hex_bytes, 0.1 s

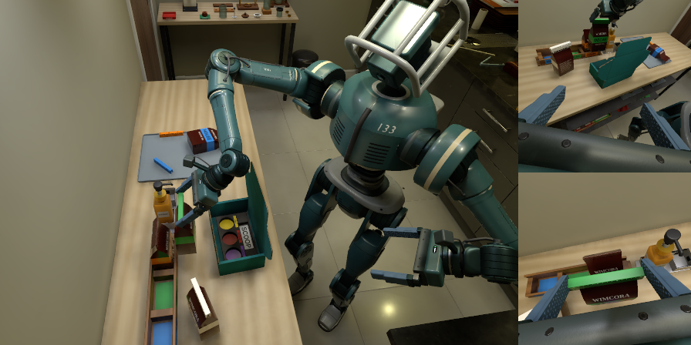R -180 737 579, -71 70 -12, -18 -1 98, 103. L 307 646 395, -77 51 39, 45 0 89, 110. Base. Camera 997, 3 72 70, 100 -5 0

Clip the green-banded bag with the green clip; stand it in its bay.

80975380880080080026A800800800800800800000800800800
